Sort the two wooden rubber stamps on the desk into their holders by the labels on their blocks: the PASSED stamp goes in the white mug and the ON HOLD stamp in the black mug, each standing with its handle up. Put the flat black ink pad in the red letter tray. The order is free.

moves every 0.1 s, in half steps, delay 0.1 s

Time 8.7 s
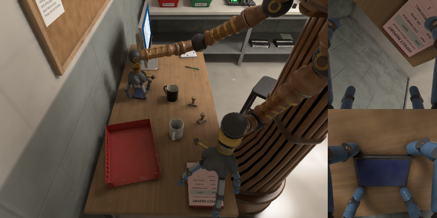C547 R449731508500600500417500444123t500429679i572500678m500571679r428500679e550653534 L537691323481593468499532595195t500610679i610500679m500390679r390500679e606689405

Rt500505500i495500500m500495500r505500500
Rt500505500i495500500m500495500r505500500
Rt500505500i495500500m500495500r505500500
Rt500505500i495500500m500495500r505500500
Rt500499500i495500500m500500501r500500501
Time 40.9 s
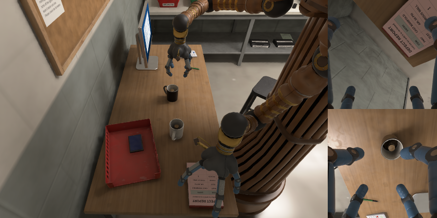C547 R515676494500600500440500580099t500440679i559500679m500559679r440500679e567611584 L537691323481593468499532595195t500610679i610500679m500390679r390500679e606690405

done
